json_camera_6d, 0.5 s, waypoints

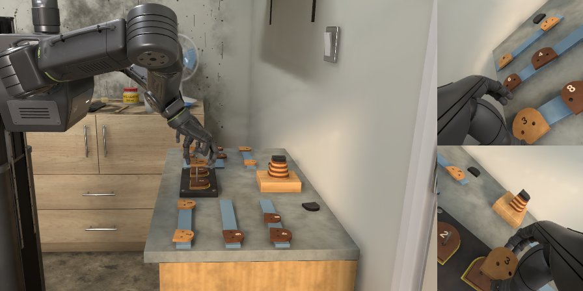R -51 41 1106, -2 96 27, 100 1 5, 42, tips 13 11 104, 20 66 105, 5 66 105, -8 36 47, -18 35 43. L -104 -21 1471, -1 96 27, -98 4 -18, 66, tips 13 0 105, 20 -79 105, 5 -79 106, -8 -34 55, -18 -33 50. Base. Camera 423, 2 -96 -27
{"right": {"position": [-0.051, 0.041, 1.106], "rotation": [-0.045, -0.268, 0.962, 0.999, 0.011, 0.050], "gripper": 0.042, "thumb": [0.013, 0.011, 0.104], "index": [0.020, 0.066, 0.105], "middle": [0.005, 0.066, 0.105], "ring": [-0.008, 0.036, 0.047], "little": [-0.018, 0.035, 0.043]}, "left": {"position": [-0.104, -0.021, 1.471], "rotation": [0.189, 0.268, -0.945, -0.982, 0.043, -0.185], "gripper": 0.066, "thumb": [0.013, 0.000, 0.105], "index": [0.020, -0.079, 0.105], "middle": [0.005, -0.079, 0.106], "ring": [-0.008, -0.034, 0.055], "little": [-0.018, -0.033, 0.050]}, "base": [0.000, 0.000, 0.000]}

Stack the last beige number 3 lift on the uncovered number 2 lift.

{"right": {"position": [-0.051, 0.043, 1.104], "rotation": [-0.045, -0.268, 0.962, 0.999, 0.011, 0.049], "gripper": 0.027, "thumb": [0.014, 0.024, 0.103], "index": [0.019, 0.058, 0.104], "middle": [0.005, 0.059, 0.103], "ring": [-0.009, 0.035, 0.047], "little": [-0.018, 0.035, 0.042]}, "left": {"position": [-0.104, -0.017, 1.471], "rotation": [0.188, 0.268, -0.945, -0.982, 0.043, -0.183], "gripper": 0.065, "thumb": [0.013, -0.001, 0.105], "index": [0.020, -0.077, 0.105], "middle": [0.005, -0.077, 0.106], "ring": [-0.008, -0.034, 0.056], "little": [-0.018, -0.033, 0.050]}, "base": [0.000, 0.000, 0.000]}
